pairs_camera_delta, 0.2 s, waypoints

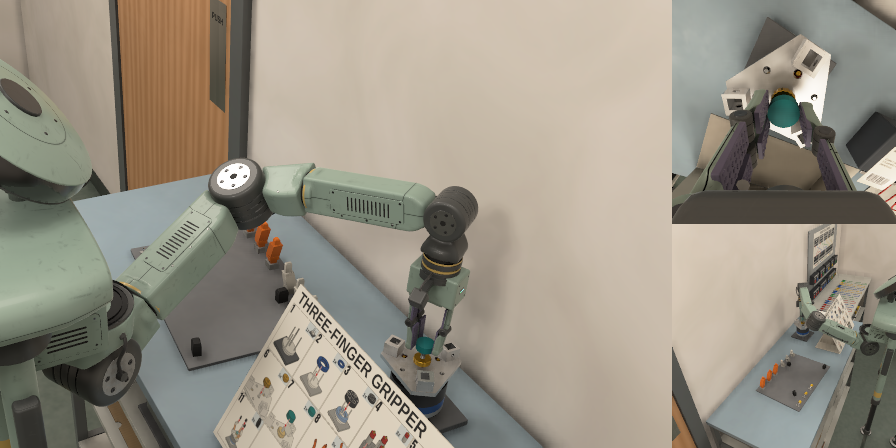R 153 194 1344, -9 85 51, 84 34 -42, 30. Base. Camera 1014, 9 -85 -52

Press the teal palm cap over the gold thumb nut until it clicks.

position x=-2 y=+8 z=+4 grip=-11 | base forward=-1 left=+0 turn_left=+0.0
